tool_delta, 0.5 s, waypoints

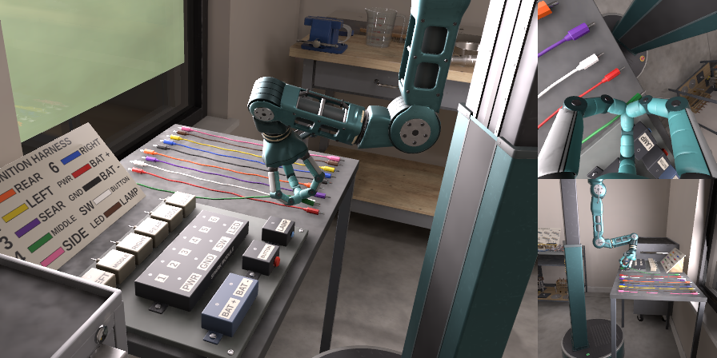R 101 548 969, 40 90 -17, 12 -24 -96, 2, tips 0 -10 136, 6 4 132, -9 5 136. Base. Camera 1397, 3 46 89, 100 -6 0

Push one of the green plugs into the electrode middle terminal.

R501500497500500500498t500506496i500500502m508495494 B500500500
